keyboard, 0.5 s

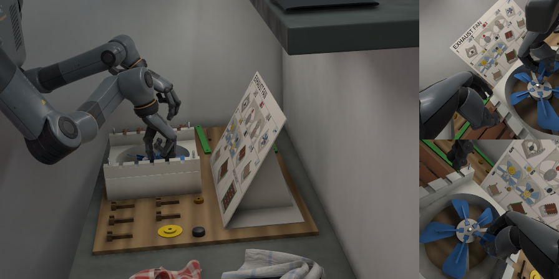R -188 646 1565, -36 93 -7, 91 37 16, 4, tips 16 43 122, 25 63 124, 6 64 123, -14 43 56. L -177 581 1739, 1 100 0, -98 0 20, 43, tips 17 -17 124, 26 -77 125, 6 -77 124, -13 -40 67. Base. Camera 741, -2 36 93, 100 5 0

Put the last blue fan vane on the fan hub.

R> a3 f11 e3 l1 x4
